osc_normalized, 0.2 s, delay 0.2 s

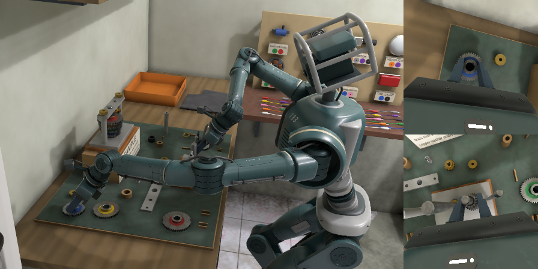R 443 20 93, 56 7 -83, 13 -99 0, 29. L 722 387 36, 56 8 -83, 13 -99 -1, 31. Base. Camera 134 1255 825, 20 -86 -46, -96 -27 8

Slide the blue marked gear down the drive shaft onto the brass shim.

[-0.015, 0.001, 0.019, 0.000, 0.000, 0.000, 0.20, -0.039, -0.045, 0.110, 0.000, 0.000, 0.000, 1.00, 0.000, 0.000, 0.000]
